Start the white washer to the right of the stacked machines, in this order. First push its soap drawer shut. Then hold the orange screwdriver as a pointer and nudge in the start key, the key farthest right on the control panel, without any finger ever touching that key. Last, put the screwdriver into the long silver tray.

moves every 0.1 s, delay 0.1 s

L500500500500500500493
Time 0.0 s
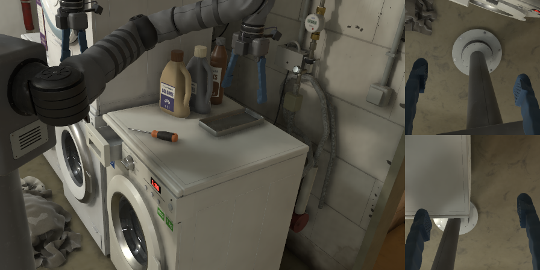C528 R538606513500600500568500427124e462572531 L411605537500600500568500427124e339549578

R499502502500498500500 L499505502500501500500
R496504504501495499495 L497513505501502499476
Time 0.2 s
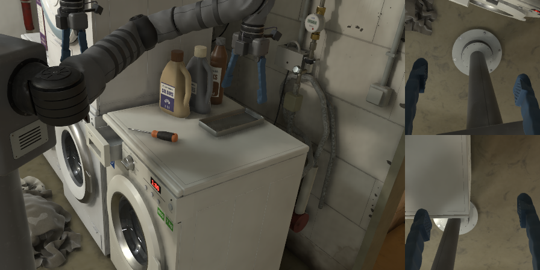C528 R538606513500600500568500427124e462572531 L411605537500600500568500427124e339549578

R492510510503489498500 L494528512502505497500
R486517517505482496494 L491544519504507495460
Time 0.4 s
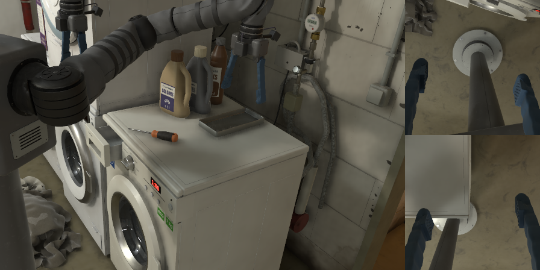C528 R537607514501600501571500429119e462572531 L411607538501600501567500426117e338550579

R479526525508474496500 L488556523505509494500
R473533532510466495493 L487561525505510494482
